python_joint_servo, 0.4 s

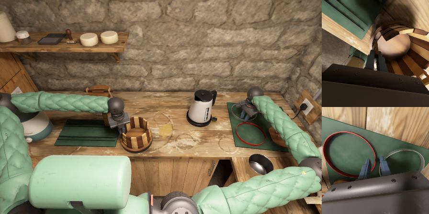R joints 120 82 -123 88 -86 86 -103, 681 -775 982, 0 0 -100, 95 31 0, 26. L joints 106 34 -100 126 100 -82 -71, 573 19 1036, 0 0 -100, 33 -94 0, 8. Torso joints 642. Base. Camera -91 -176 1873, 71 -4 -70, -5 -100 0
right.servo_j([2.094, 1.433, -2.154, 1.538, -1.508, 1.501, -1.806])
right.gripper.move(0.026)
left.servo_j([1.849, 0.600, -1.746, 2.193, 1.738, -1.424, -1.240])
left.gripper.move(0.008)
torso.move(0.642)
base.move(0.000, 0.000, 0.000)

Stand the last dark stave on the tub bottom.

left.servo_j([1.839, 0.598, -1.752, 2.194, 1.724, -1.418, -1.236])
left.gripper.move(0.000)
